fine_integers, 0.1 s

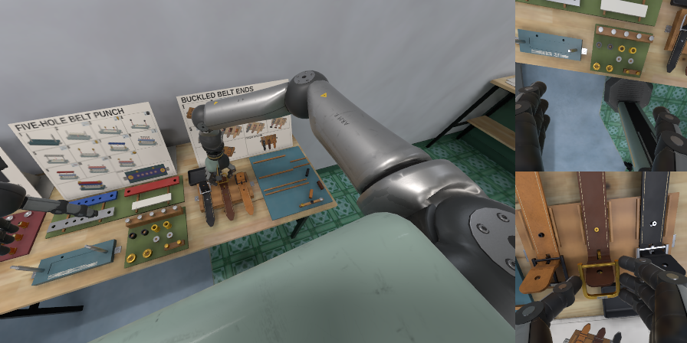R 568 -37 86, 0 2 -100, 10 100 2, 45, tips 0 -33 145, 23 30 147, 0 30 147, -23 29 147. L 400 340 347, 0 0 -100, 0 -100 0, 126, tips 0 76 145, 23 -74 147, 0 -74 147, -23 -74 147. Base. Head -22 54. Camera 123 -25 708, 54 -22 -81, -37 -93 0
56784,-3745,8574,1520,31362,329,4533,0,-3284,14474,2303,2964,14694,0,3019,14651,-2303,2869,14652,39970,33951,34660,31412,0,-43,12610,0,7574,14486,2303,-7403,14656,0,-7403,14656,-2303,-7403,14656,0,0,0,-3836,9427

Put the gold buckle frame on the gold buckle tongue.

56748,-3709,6287,1533,31566,276,3039,0,-2346,14313,2303,2368,14582,0,2644,14575,-2303,2479,14564,39964,33955,34639,31426,0,-47,12610,0,7574,14486,2303,-7403,14656,0,-7403,14656,-2303,-7403,14656,2,-2,3,-3813,9440
